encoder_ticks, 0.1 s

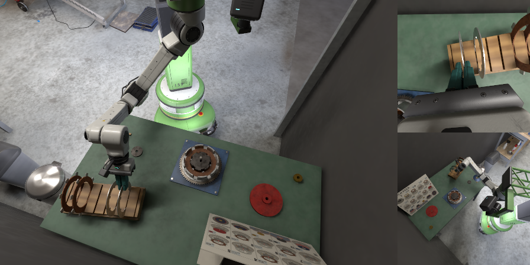R joints 78 46 -47 90 -142 88 -1, 824 -377 140, 48 -18 -86, -33 -94 1, 8. Torso joints 455. Base. Camera 1136 -158 970, -49 13 -86, 24 97 1
2931,2573,1509,3071,427,3051,2037,8,455,0,0,2048

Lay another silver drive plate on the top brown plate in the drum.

2931,2573,1509,3071,427,3051,2037,0,455,0,0,2048
